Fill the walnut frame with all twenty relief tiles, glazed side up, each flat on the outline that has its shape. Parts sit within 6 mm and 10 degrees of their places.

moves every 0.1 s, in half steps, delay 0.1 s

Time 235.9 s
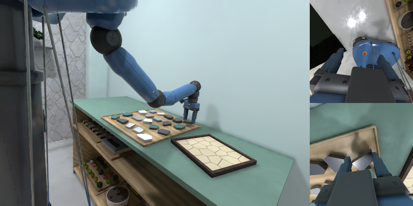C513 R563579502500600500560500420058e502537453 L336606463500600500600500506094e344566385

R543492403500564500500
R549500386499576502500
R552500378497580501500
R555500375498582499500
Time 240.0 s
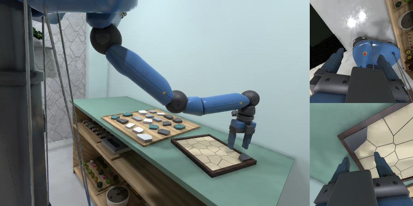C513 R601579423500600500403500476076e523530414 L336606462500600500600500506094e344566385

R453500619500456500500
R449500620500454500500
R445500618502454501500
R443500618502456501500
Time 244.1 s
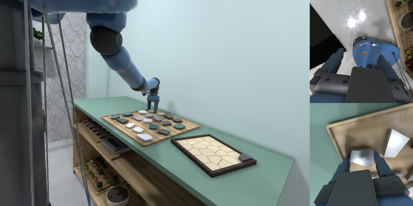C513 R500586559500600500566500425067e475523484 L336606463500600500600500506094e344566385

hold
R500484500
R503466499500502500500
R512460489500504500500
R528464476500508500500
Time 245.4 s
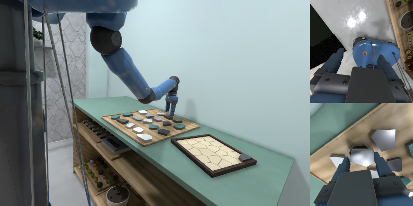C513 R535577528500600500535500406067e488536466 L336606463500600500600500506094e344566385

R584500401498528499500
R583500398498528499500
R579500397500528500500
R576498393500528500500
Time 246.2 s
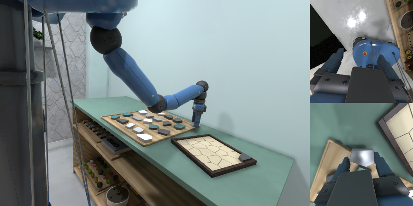C513 R570577481499600500491500400067e504541443 L336606463500600500600500506094e344566385

R564498387498528499500
R560498385498528499500
R556500384501530498500
R552498385501530498500
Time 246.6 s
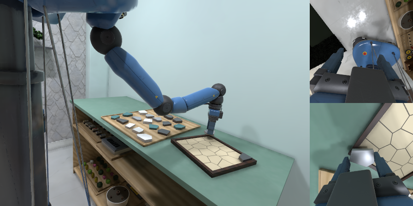C513 R584577456499600500470500405067e511540432 L336606463500600500600500506094e344566385

R548498383498528499500
R545498385498528499500
R539500397500524500500
R531500413500520500500
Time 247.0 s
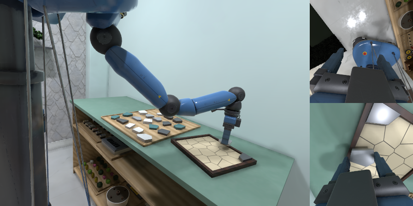C513 R595577431499600500450500414067e517537420 L336606463500600500600500506094e344566385

R520504439498516499500
R513506464498510499500
R505504485
hold
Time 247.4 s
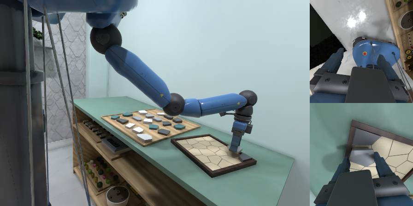C513 R599579419499600500441499419067e521533414 L336606462500600500600500506094e344566385

hold
R499502502
R499508502
R499512502
R500516500
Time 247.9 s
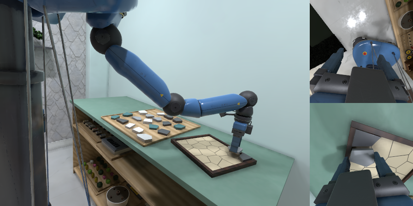C513 R599580419499600500441499419067e521533414 L336606463500600500600500506094e344566385

R500516500
R500516500
R502512501
R502506501500500500510
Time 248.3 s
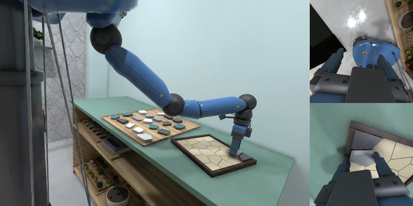C513 R599583419499600500441499419067e520534414 L336606463500600500600500506094e344566385

R502500501501500498504
R502500501
hold
hold
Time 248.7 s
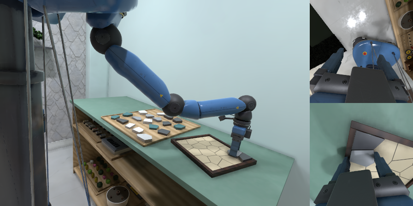C513 R599584419500600500441500419071e520534414 L336606463500600500600500506094e344566385

hold
hold
hold
R500488500
R499478502
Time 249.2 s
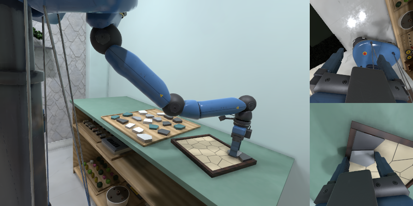C513 R600584419500600500441500419071e520534414 L336606463500600500600500506094e344566385

R495474515500492500500
R488478534499484502503
R479486565499472502500
R470496591500458500500
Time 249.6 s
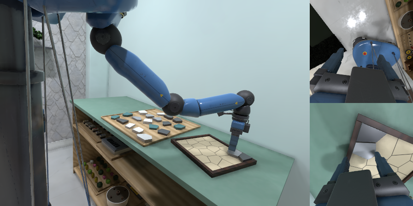C513 R598579424500600500449500414072e520534416 L336606462500600500600500506094e344566385

R460500607500450500500
R455500614500448500500
R450500616500446500500
R449498613502446501500
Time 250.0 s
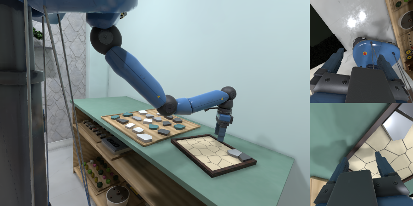C513 R589579448500600499485499401074e515538426 L336606463500600500600500506094e344566385

R447500613502446501500
R445500614500446500500
R441500613500446500500
R438500609500446500500
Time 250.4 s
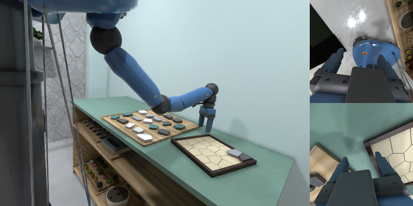C513 R577579474500600500526499404074e508540437 L336606463500600500600500506094e344566385

R434498608500448500500
R432498607501448503500
R431500605501446503500
R427500604500446500500
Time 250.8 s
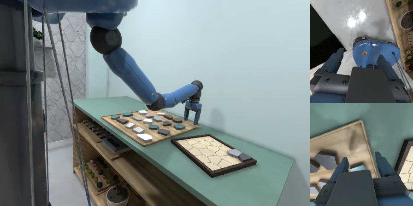C513 R562579497500600499563500422074e502540448 L336606463500600500600500506094e344566385

R425498603501446498500
R424498600502446501500
R420500599502448501500
R417500596500448500500
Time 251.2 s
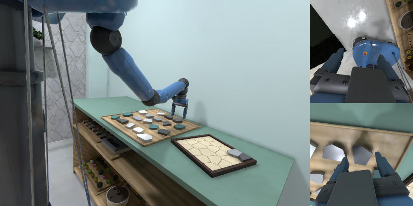C513 R545579520500600500589500455074e495538460 L336606463500600500600500506094e344566385

R416498593500446500500
R417500589502448501500
R424506577502454501500
R435510562500460500500
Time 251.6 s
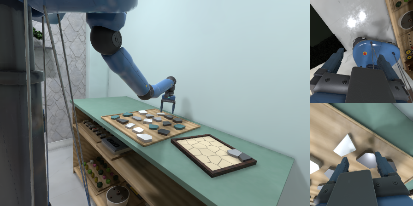C513 R526579540500600500600500493074e487532471 L336606463500600500600500506094e344566385

R455512543500472500500
R472512526502484501500
R488506511
R497500503500498500500
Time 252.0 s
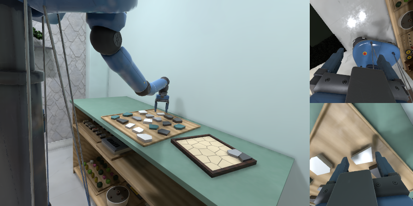C513 R517582549500600500599500512074e482528477 L336606463500600500600500506094e344566385

hold
hold
R501514498
R501526496500502500480
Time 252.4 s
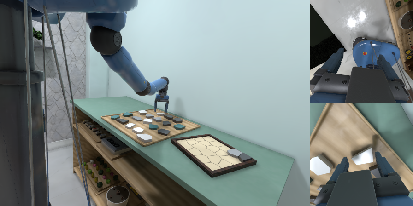C513 R517582549501600500599499512074e482528477 L336606463500600500600500506094e344566385

R501520498
R502506501
R500500500
hold
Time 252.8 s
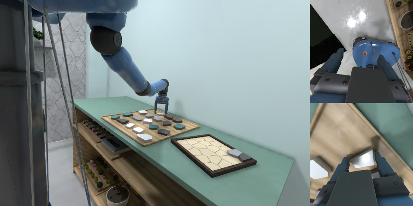C513 R517586549500600500599500511065e482528477 L336606463500600500600500506094e344566385

hold
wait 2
R500496500 L500496500
R500484500e500486500 L500484500e500486500
R500470500e500468500 L500470500e500468500
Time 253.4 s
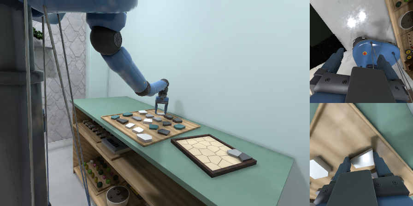C513 R517585549500600500599500511063e482528477 L336605463500600500600500506094e344566385

R500456500e500458500 L500458500e500458500
R501446498e500458500 L501448498e499458502
R501448498e500460500 L501450498e499460502
R500458500e500460500 L500458500e500460500
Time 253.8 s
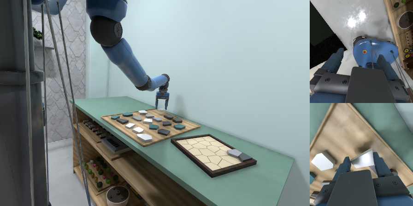C513 R517575549501600500599499511063e482520477 L336595462500600500600500506094e344558386

R500460500e500460500 L500460500e500460500
R500460500e500460500 L500460500e500460500
R500460500e500460500 L500462500e500460500
R500460500e500460500 L500462500e500460500
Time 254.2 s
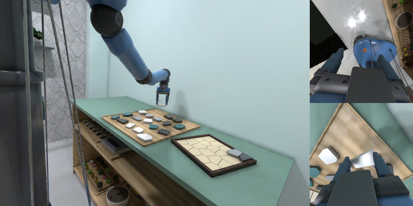C513 R517566549500600500599500511063e482511477 L336586463500600500600500506094e344549386

R500460500e500460500 L500460500e500460500
R498466499e501462498 L500466500e501460498
R498480499e501468498 L500480500e501466496
hold
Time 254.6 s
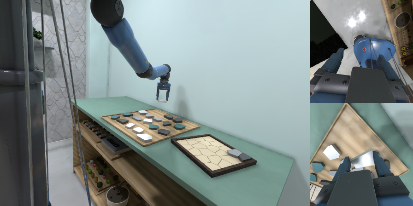C513 R517558549501600500599500511063e482503477 L336578463500600500600500506094e344541386

hold
hold
R502496501
hold
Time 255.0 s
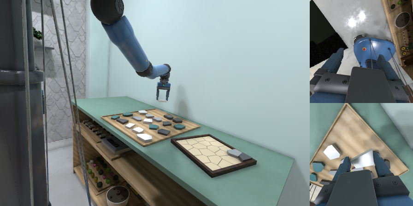C513 R517558549500600500599500511063e482501477 L336578463500600500600500506094e344538385

R501498492
R504502478
R510510453
R518516419
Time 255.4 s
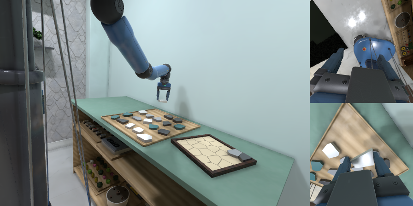C513 R518559545501600500599499512063e482503475 L336578463500600500600500506094e344539385

R523522394
R525524382
R525524377
R525524377
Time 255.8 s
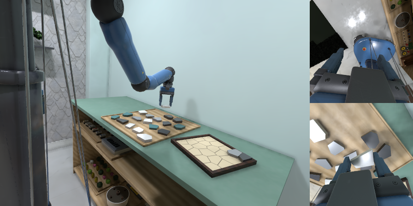C513 R523564522501600500599499511063e480519459 L336578463500600500600500506094e344539385

R525526377
R525526377
R527526378499502502500
R527526376
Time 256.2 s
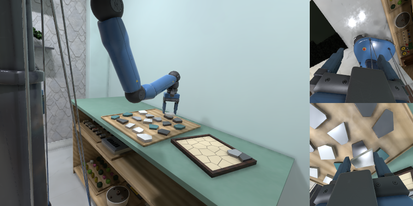C513 R529569495500600500599500511063e477530440 L336578463500600500600500506094e344539385

R527526378
R527524378
R527522378
R527520378
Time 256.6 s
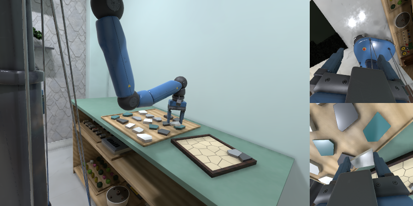C513 R535575468500600501599500511063e472536425 L336578463500600500600500506094e344539385

R525520383
R522522397
R517518421
R512514449
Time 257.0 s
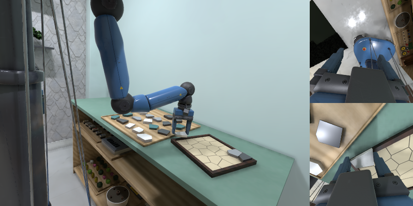C513 R539579444500600501599500510063e467538416 L336578463500600500600500506094e344539385

R508510471
R504504489
hold
hold
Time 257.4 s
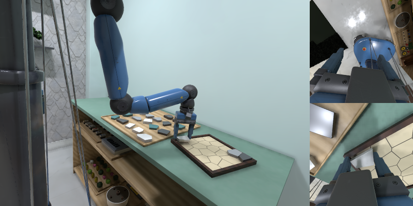C513 R541581438500600500599500511063e466538414 L336578463500600500600500506094e344539385

R500502500500502500500
R500504500
R500510500
R497512501
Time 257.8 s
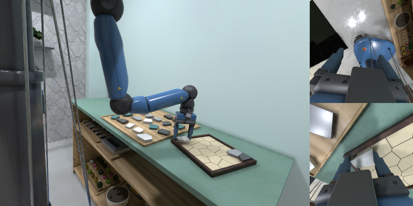C513 R541582438500600500600500510063e466538415 L336578463500600500600500506094e344539385

R496510501
R495506502500500500510
R496502501500500500504
hold
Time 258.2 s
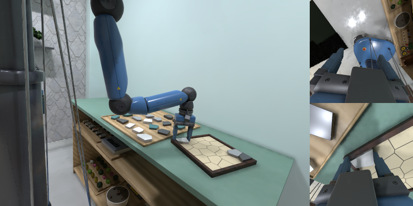C513 R540584439500600500600500510063e465539414 L336578463500600500600500506094e344539385

R500500500
hold
hold
hold
